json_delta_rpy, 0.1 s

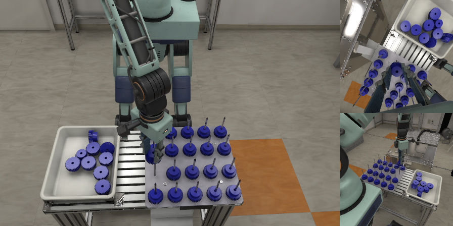R 515 -8 161, 0 0 -100, -70 -71 0, 33. Base. Camera 958 -6 871, -64 6 -76, 5 100 4

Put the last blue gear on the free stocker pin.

{"arm": {"position": {"x": 0.4, "y": 0.4, "z": -1.7}, "rotation": {"roll": -0.3, "pitch": 0.1, "yaw": 0.3}, "grip": 0.18}}
